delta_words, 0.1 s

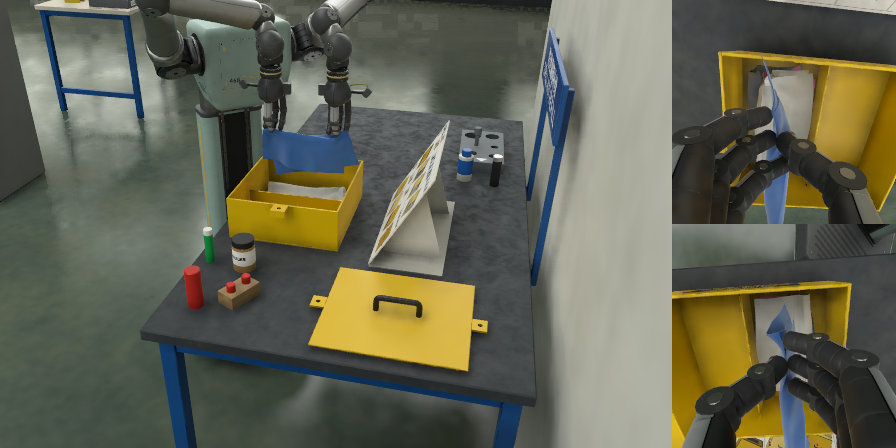R -179 665 1750, -2 100 1, 22 0 98, 0, tips 0 -6 145, 23 8 145, 0 11 148, -23 9 145. L 9 662 1709, 0 100 -1, -22 -1 -98, 0, tips 0 2 145, 23 -18 145, 0 -14 149, -23 2 145. Base. Camera 912, 0 49 87, 100 -1 0

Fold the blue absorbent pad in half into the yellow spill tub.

R left 9 down 15 near 19 ccw 1t500507497i500500500m500490497r500500500 L left 9 down 19 near 18 ccw 1t500493496i500499500m500510496r500500500 B500500500
